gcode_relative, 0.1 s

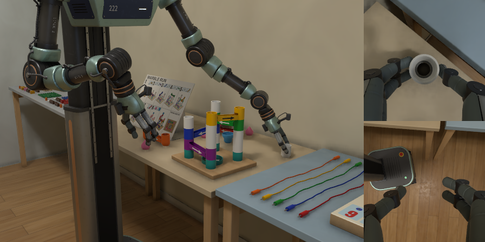R 333 -175 235, 6 35 -94, 99 -12 1, 55, tips 0 -37 146, 12 35 147, -12 36 146. L 505 513 40, 46 20 -87, 40 -92 0, 34, tips 0 26 146, 12 -25 147, -12 -26 147. Base. Camera 1064 -935 566, -59 77 -26, 79 61 -1

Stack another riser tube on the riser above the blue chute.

T1 G91 G1 X0.0 Y0.0 Z0.0 A0.0 B0.0 C0.0 S56.0
T2 G91 G1 X-0.1 Y-0.1 Z2.9 A0.0 B0.0 C0.0 S18.2
T2 M100 (thumb) 0.0 1.2 0.8
T2 M100 (index) 0.0 -1.2 0.0
T2 M100 (middle) 0.0 -1.7 0.0
